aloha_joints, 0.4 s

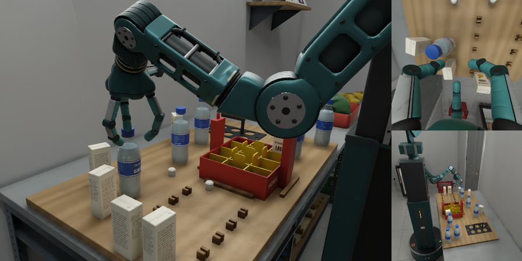R joints 69 27 94 -35 -85 -142, 185 -489 212, -9 -12 -99, 43 89 -15, 54, tips 0 -35 152, 30 17 153, -31 18 152. Torso joints 800. Base. Camera 595 -10 434, -76 -57 -32, -61 79 3
[1.196, 0.471, 1.639, -0.603, -1.490, -2.479, 0.37, 0.000, -0.035, 0.152, 0.030, 0.017, 0.153, -0.031, 0.018, 0.152, 0.800, 0.000, 0.000, 0.000]

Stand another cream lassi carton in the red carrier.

[1.112, 0.575, 1.283, -0.655, -1.285, -2.327, 0.37, 0.000, -0.036, 0.152, 0.031, 0.017, 0.153, -0.031, 0.018, 0.152, 0.800, 0.000, 0.000, 0.000]
